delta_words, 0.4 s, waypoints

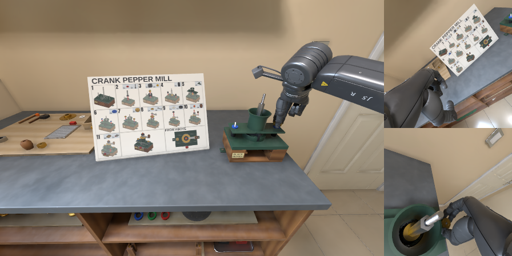R 304 238 432, 0 100 0, 61 0 79, 15, tips 14 32 124, 27 61 125, 7 63 125, -10 43 56, -22 42 51. L -315 64 128, 0 100 0, 1 0 -100, 18, tips 17 -24 106, 17 -70 108, 6 -44 74, -10 -40 66, -21 -39 59. Base. Head 0 17. Camera 367, 0 52 86, 100 0 0

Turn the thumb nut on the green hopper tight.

R left 1 tipaway 0 close 13t512526489i494482493m498487494r500500500l500500500 L right 0 tipaway 0 open 1i500500500m500500500r500500499l500500500 B500500500 E500501
